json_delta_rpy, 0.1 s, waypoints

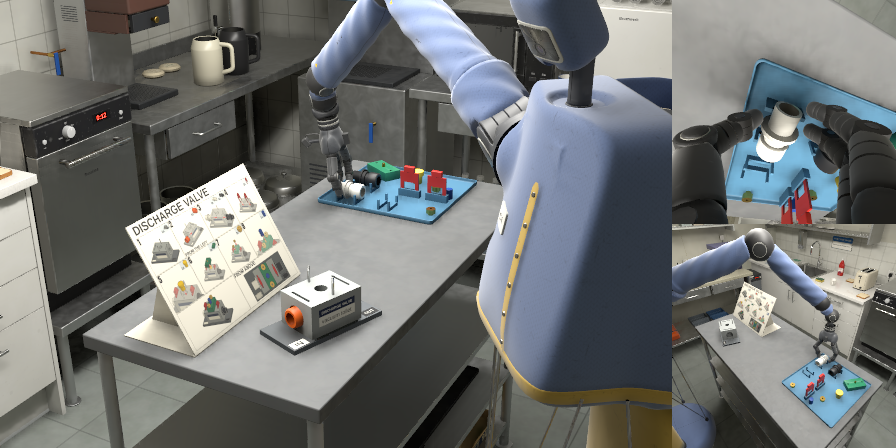R 313 -1082 50, -17 0 -98, -31 -95 5, 52, tips 0 -38 176, 15 37 178, -15 37 178. Base. Camera 615 1387 1025, -10 -91 -40, -99 12 -2

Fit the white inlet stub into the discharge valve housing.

{"arm": {"position": {"x": -0.7, "y": 0.8, "z": -0.3}, "rotation": {"roll": 0.1, "pitch": 0.1, "yaw": 0.3}, "grip": 0.32, "thumb": {"thumb_x": 0.0, "thumb_y": 7.1, "thumb_z": 0.0}, "index": {"index_x": 0.0, "index_y": 0.2, "index_z": 0.0}, "middle": {"middle_x": 0.0, "middle_y": -8.5, "middle_z": 0.5}}}
